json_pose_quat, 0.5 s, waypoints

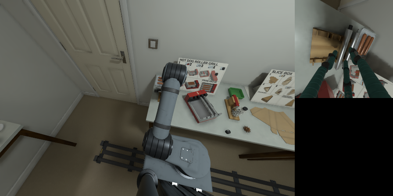R 595 125 926, 53 0 -85, 43 87 27, 47. Base. Camera 7 182 1678, 53 11 -84, 20 -98 0
{"arm": {"position": [0.595, 0.125, 0.926], "rotation": [0.268, 0.250, 0.928, 0.071], "gripper": 0.047}, "base": [0.000, 0.000, 0.000]}

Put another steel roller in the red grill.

{"arm": {"position": [0.610, 0.124, 0.902], "rotation": [0.269, 0.253, 0.927, 0.071]}}
